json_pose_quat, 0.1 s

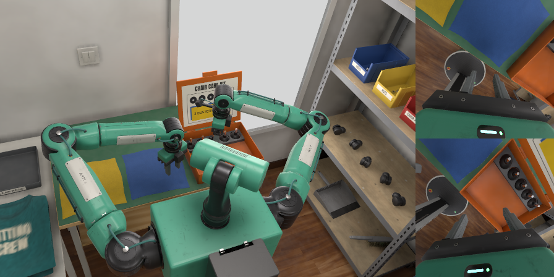R 513 -213 1065, 0 1 -100, 86 -51 -1, 84. L 446 -6 1012, -1 -2 -100, 43 -90 2, 40. Base. Camera -433 291 2137, 63 -31 -71, -36 -93 9
{"right": {"position": [0.513, -0.213, 1.065], "rotation": [0.006, -0.870, -0.493, -0.002], "gripper": 0.084}, "left": {"position": [0.446, -0.006, 1.012], "rotation": [0.010, 0.975, 0.220, -0.007], "gripper": 0.040}, "base": [0.000, 0.000, 0.000]}

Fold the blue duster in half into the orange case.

{"right": {"position": [0.524, -0.188, 1.050], "rotation": [0.009, -0.848, -0.530, -0.006], "gripper": 0.080}, "left": {"position": [0.467, 0.015, 1.007], "rotation": [0.012, 0.955, 0.295, -0.011]}}
